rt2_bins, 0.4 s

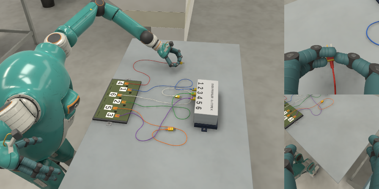R 187 -404 268, 63 43 -64, 54 -84 -3, 126, tips 0 -75 146, 12 74 147, -12 74 147. L 664 414 49, 77 -14 -62, -37 -89 -26, 3, tips 0 12 130, 12 -1 128, -12 -14 132. Base. Camera 508 -937 923, -4 78 -63, 100 1 -5

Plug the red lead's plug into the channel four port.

0 128 128 128 128 128 128 0 128 128 128 128 128 128 128 128 128 93 93 130 127 130 128 255 128 128 128 128 128 128 128 128 128 128 128 128
